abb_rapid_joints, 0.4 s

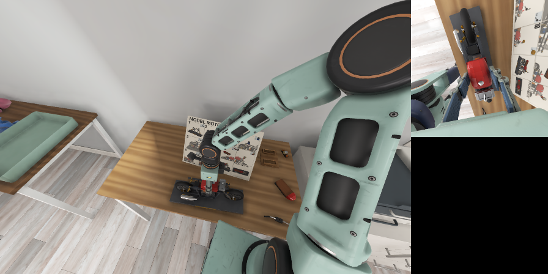R joints -2 35 53 135 -53 35 -6, 250 250 172, 0 -1 -100, 97 23 -1, 54. Torso joints 451. Base. Camera -9 164 804, 60 25 -76, 38 -92 0
MoveAbsJ [-2.1,34.8,52.7,134.9,-52.9,34.7,-6.3], vmax, fine, tool0;
g_MoveTo 54.3;
Set_torso [451.0];
Set_base [0.0,0.0,0.0];

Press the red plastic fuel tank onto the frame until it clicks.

MoveAbsJ [-5.0,36.7,49.2,134.7,-56.1,32.9,-3.7], vmax, fine, tool0;
g_MoveTo 43.2;
Set_base [-0.1,-0.1,0.0];
